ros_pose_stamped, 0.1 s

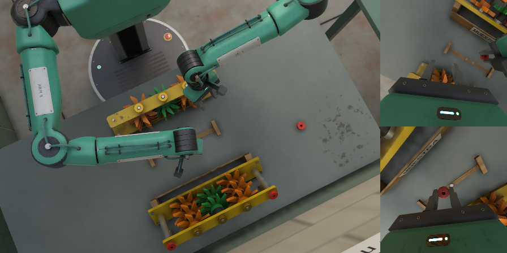R 592 -3 93, 1 0 -100, -47 -88 -1, 28. L 486 131 181, 36 14 -92, 34 -94 -1, 45. Base. Camera 712 -59 1367, -14 8 -99, 43 90 1
right_pose: {position: {x: 0.5921, y: -0.0031, z: 0.0932}, orientation: {x: -0.971, y: 0.241, z: -0.004, w: 0.003}}
right_gripper: {position: 0.0276}
left_pose: {position: {x: 0.4863, y: 0.1307, z: 0.1806}, orientation: {x: -0.966, y: -0.168, z: -0.191, w: 0.039}}
left_gripper: {position: 0.0449}
base: {forward: 0.0000, left: 0.0000, turn_left: 0.000}

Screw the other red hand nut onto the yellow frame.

right_pose: {position: {x: 0.5659, y: -0.0278, z: 0.1148}, orientation: {x: -0.975, y: 0.223, z: -0.001, w: 0.002}}
right_gripper: {position: 0.0181}
left_pose: {position: {x: 0.5155, y: 0.1740, z: 0.1642}, orientation: {x: -0.973, y: -0.160, z: -0.163, w: 0.033}}
base: {forward: -0.0001, left: 0.0000, turn_left: 0.000}
